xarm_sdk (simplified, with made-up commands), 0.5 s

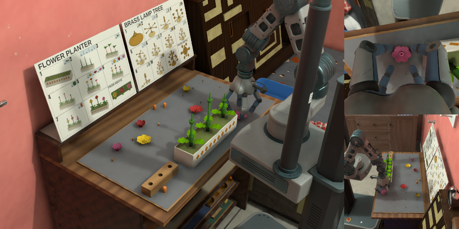R 362 -127 54, 0 0 -100, 67 74 0, 69, tips 0 -44 157, 44 0 158, 0 44 157, -44 0 157. Camera -588 1130 1089, 61 -56 -57, -67 -74 1
arm.set_servo_cartesian([361.6, -127.2, 54.4, 179.8, 0.0, 137.9])
arm.set_gripper_position(365)
arm.move_thumb(0.0, -44.2, 157.0)
arm.move_index(43.8, 0.0, 157.6)
arm.move_middle(0.0, 43.8, 157.1)
arm.move_ring(-44.1, 0.0, 157.4)

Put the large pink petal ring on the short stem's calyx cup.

arm.set_servo_cartesian([361.7, -127.2, 31.8, 179.7, 0.0, 137.9])
arm.move_index(43.8, 0.0, 157.4)
arm.move_middle(0.0, 43.2, 157.0)
arm.move_ring(-43.4, 0.0, 157.3)
